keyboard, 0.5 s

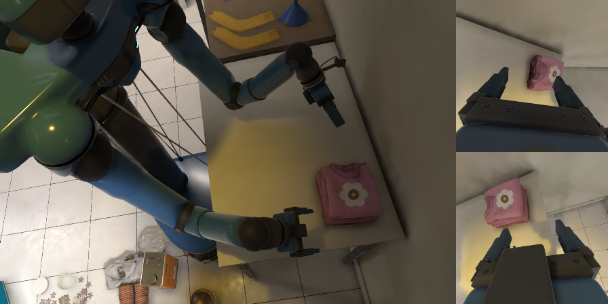R 89 933 191, 64 75 16, 6 16 -98, 94. L 198 908 541, 49 77 -41, 6 -50 -87, 92. Base. Camera 1108, -13 89 43, 99 14 0

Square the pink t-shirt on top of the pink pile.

R> a11 r5 w2 k1 L> a3 r1 w6 l1
